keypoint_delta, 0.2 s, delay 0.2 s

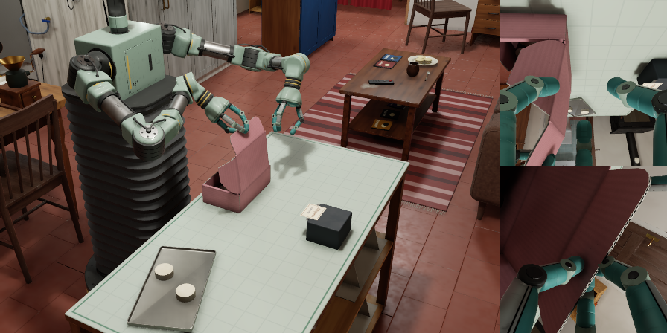R -34 831 1676, 77 61 -19, 55 -78 -30, 2, tips 0 -8 147, 6 8 147, -6 7 146. L 106 882 1786, -23 83 -51, 97 25 -2, 56, tips 0 36 147, 32 -18 147, -32 -18 146. Base. Camera 1097, -1 50 86, 100 1 0

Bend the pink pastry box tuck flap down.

R467568517528459487518462492t500511494i488488491m512490492 L500500500505501499496499500t500500500i500500500m500500500 B500500500
